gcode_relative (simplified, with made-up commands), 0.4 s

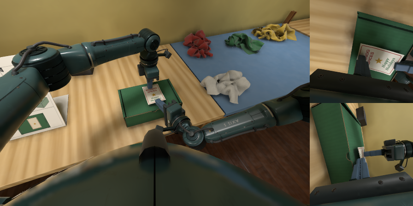R 447 -16 91, 84 51 -20, 17 12 98, 0. L 545 23 91, -1 1 -100, -95 -30 0, 0. Base. Head 0 52. Camera 104 0 526, 62 0 -79, 0 -100 0

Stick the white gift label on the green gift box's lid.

T1 G91 G1 X-1.9 Y-1.1 Z1.4 A0.2 B0.0 C-0.1 S14.2
T2 G91 G1 X0.4 Y0.1 Z-0.9
